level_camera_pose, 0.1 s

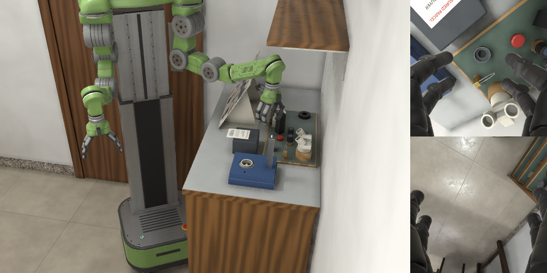R -440 1031 1498, 0 100 0, 95 0 30, 126, tips 18 -74 147, 18 74 147, -18 74 147, -18 -74 147. L 275 986 1675, -1 100 0, 77 0 63, 62, tips 19 39 146, 18 -39 146, -18 -39 146, -18 39 146. Base. Camera 1155, -1 54 84, 100 1 0
R390758624500600500595500530126t500500500i500500500m500500500r500500500 L569746669499600500577500563062t500500500i500500500m500500500r500500500 B500500500

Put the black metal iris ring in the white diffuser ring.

R390758625 L576745681499600501575500567062m500499500
